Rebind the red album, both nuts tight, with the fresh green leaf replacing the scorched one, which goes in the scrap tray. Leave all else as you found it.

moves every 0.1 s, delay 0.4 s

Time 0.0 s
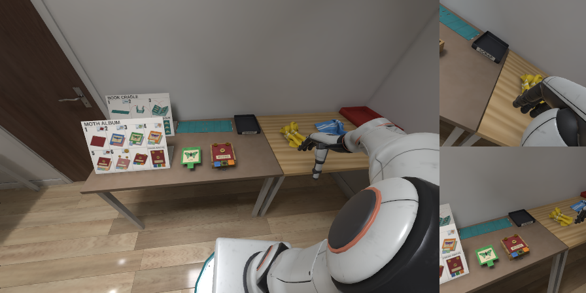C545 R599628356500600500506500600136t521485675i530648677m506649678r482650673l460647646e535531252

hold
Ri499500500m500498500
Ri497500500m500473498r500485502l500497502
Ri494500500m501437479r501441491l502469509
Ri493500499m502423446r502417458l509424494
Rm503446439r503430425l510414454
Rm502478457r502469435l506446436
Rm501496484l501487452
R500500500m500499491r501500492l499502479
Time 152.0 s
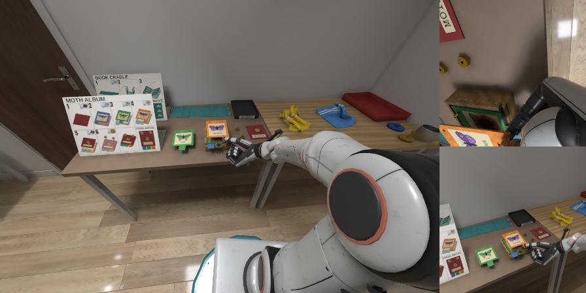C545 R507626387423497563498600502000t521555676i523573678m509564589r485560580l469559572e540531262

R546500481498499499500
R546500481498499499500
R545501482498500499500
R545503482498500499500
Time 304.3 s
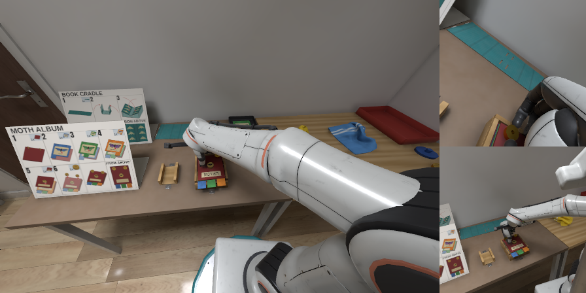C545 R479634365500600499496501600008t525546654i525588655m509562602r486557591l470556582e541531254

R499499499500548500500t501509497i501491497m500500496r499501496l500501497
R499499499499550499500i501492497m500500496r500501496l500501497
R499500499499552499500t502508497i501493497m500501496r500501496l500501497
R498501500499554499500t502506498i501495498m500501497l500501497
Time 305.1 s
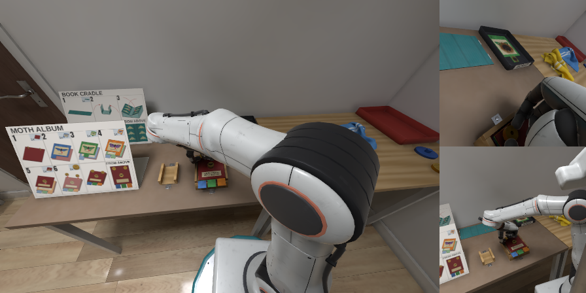C545 R479633364499600501593500536007t524546654i525586656m509562591r486558581l469559574e517537279

Rt500501500i500501500m500499501
R502500500499483501500t501499500i500501500
R503500500500458501500t501499500i500502500
R503499498500446500500t501498500i500502500
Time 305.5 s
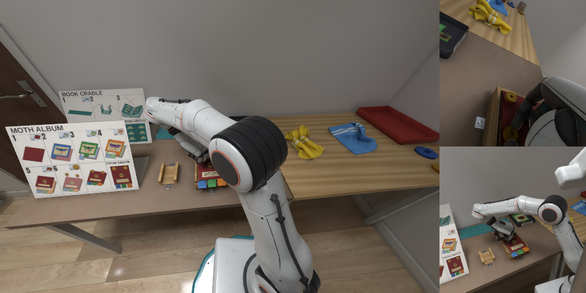C545 R478633364501600501592500460009t523545654i525587656m509564589r486559580l469559572e509545295

R502498498500445500500t500498500i500502500
R502498499501446500500i499502500
R502498499501446500500
R502498499501448500500i500501500m500500503r500500502l500499502
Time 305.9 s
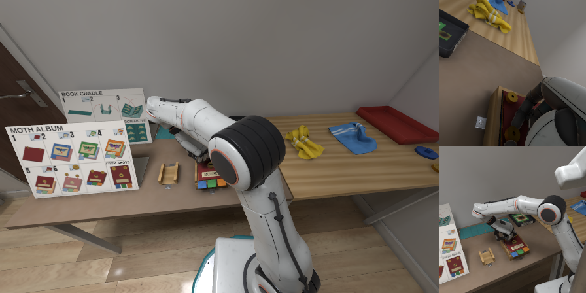C545 R478634364500600500600500494011t524543655i525589656m509563590r486558580l469559572e513540285

R502498500502450500500t501502500m500499507r500499506l501498505
R502498500502454501500m500499515r500499513l501496512
R502498500501459501500t501504499i500497499m500499511r500499510l501498509
R502498500501463501500t500502500i500498500m500500508r500500507l501499506
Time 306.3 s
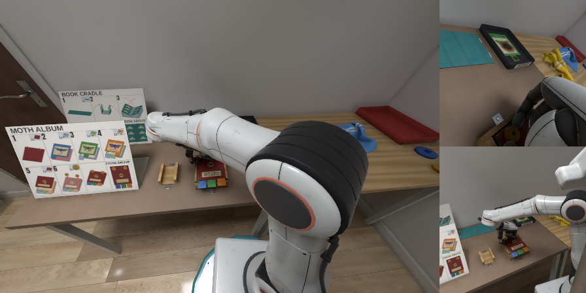C545 R479634364501600498572501570014t524542655i525591656m509563590r486558580l469559572e529532268

R502498501501472501500t500501500i500499500m500501502
R502498501501487502500t500504498i501496498m500501498r500501498l501500498
R501499500501506502500t500508497i501492497m500499495r500500496l501500496
R501499499501524501500t500508496i501491496m500500495r500500496
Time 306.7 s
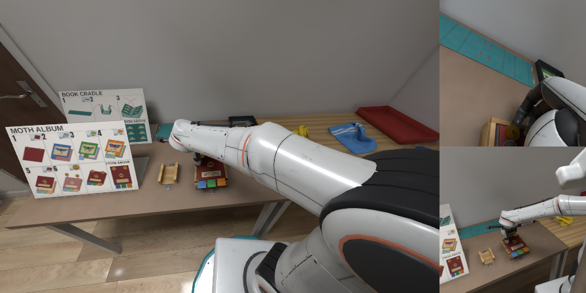C545 R479634364502600498513501599010t525545654i525590656m509561604r486557592l469556583e540531256

R500498499501533500500t501509497i501491497m500500495r500500496l501501496
R500498499500538500500m500500495r500500496l501501496
R500499499500545500500m500500496r500501496
R499500499500549499500m500500496r500501496l500501497
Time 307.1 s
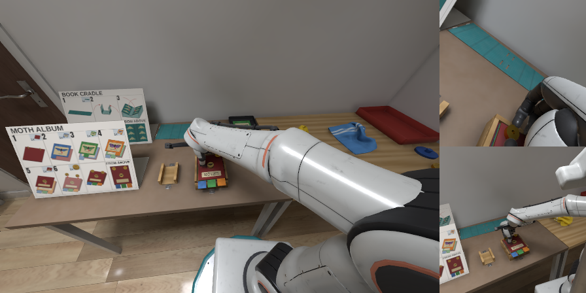C545 R479634365500600499505501600007t524547654i525588655m509561601r486557590l470556581e540531256

R499501499499551499500m500500496r500501496l500501497
R499501499498553500500i501493497m500500496r499501496l500501497
R500501499498555500500t501508497m500501496r499501497l500501497
R500501500498555500500i501494498r499502498
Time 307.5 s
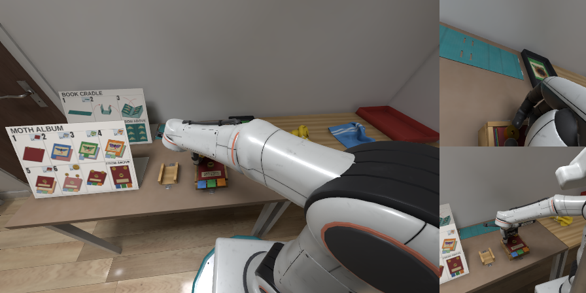C545 R479634364499600501562500579007t524546654i525587656m509562596r486557585l471557577e529532268

R500501500498555500500t502508497m500502498r500502498l499501499
R500501500498549500500t502505498i501497499r500501499l500501500
R500501500498528500500t501502500i500499500m500500501r500499500l500500501
R501500500499503500500t501500500i500501500m500499501r500499501l501499501
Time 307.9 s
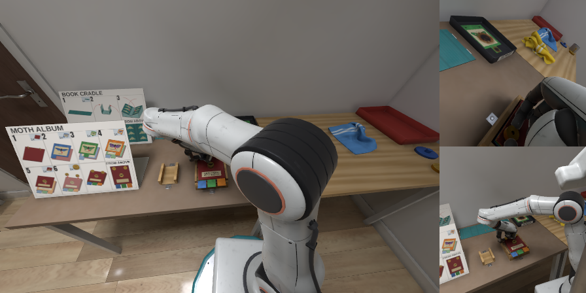C545 R478633364499600501600500510007t524546654i525587656m509562590r486558581l470558573e513540285

R502500499500475500500t500499500i499502500r500499501
R503500499500454500500t501498499i500502499
R502498498500446500500t500498500i500502500
R502498499500445500500
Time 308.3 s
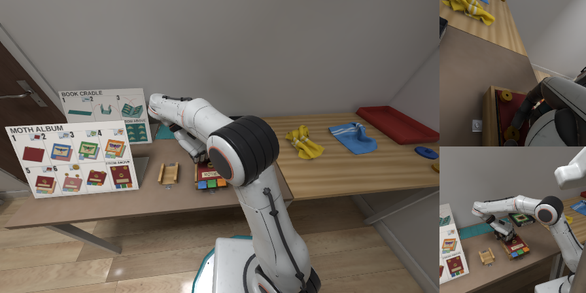C545 R478634364501600500590500456009t523545655i525587656m509563590r486559580l469559573e509545295

R502498499501446500500i500501500
R502498499501448500500m500499502r500500501l501500501
R502498499501449500500
R502498500501450501500t501504500i500499501m499499515r500499512l501497511
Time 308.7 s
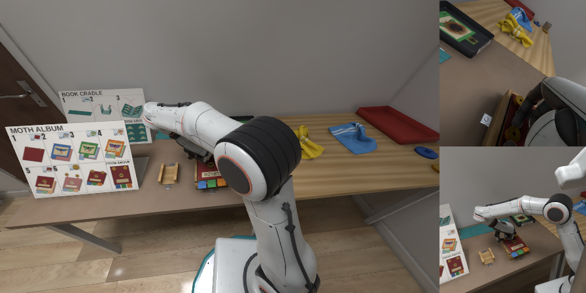C545 R478634364500600499598500522013t524542654i525590656m509563590r486558581l469558573e517536279

R502497500501455501500t501502500i500500501
R502497500501460501500t500505498i500497499m500501508r500500507l500499506
R502498500501465501500t501507497i501493497m500501497r500501497l500501498
R502498501502478502500t501510496i502490495m500500495r500500496l501501496
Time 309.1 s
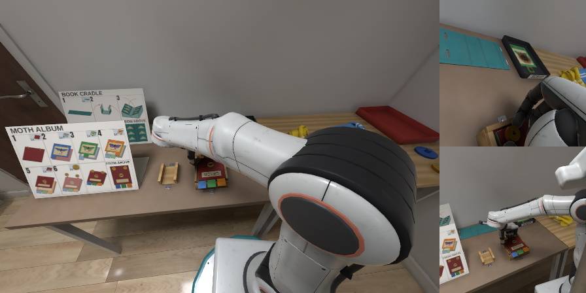C545 R479634364501600499553501585013t524542655i525590656m509562592r486558583l469558575e533531263

R502498502i502491496m500500495r500500496l501501496
R501498500501511501500m500500496r500500496l501501497
R500498499500527501500m500500496r500501496l501501497
R500499499500535500500i501491497m500500496r500501496l500501497
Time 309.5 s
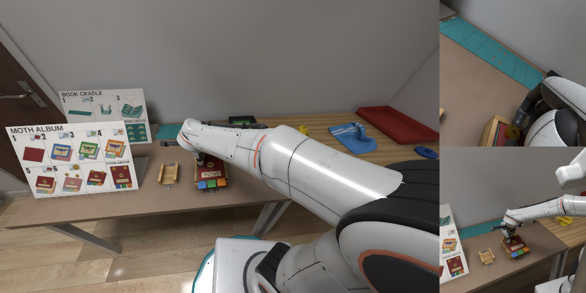C545 R479634365502600499499501600007t525547653i525589656m509562601r486558590l469556582e541531254

R500499499500541500500t501508498m500500496r499501496l500501497
R499499499500546500500t501508497m500500496r499501496l500501497
R499500499499550499500m500501496r499501497l500501497
R499500499499552499500
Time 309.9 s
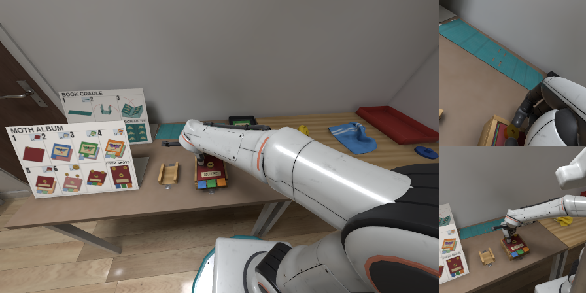C545 R479634365499600500521501598006t524547653i526588655m509562596r486558585l470557577e538531259

R499500499499553499500t502507498i501495498m500502498r500502498l500501498
R499501500498554500500t502506498
R499501500498555500500i501496498
R500501501498556500500t502506498
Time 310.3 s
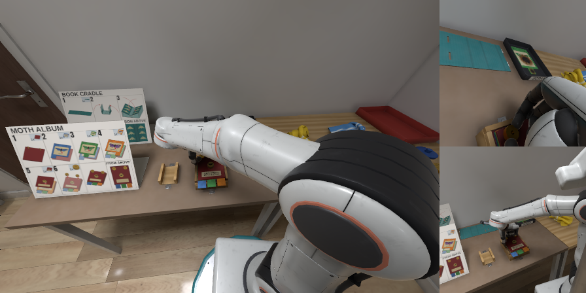C545 R479634364499600501580500560007t524547654i525587656m509562590r486559581l469559573e523534273

R500501501498544500500t501503499i500498499
R500501501498522500500t500501500i499500500
R501501500499506501500t501499500i500501500
Rt501499500i500502500
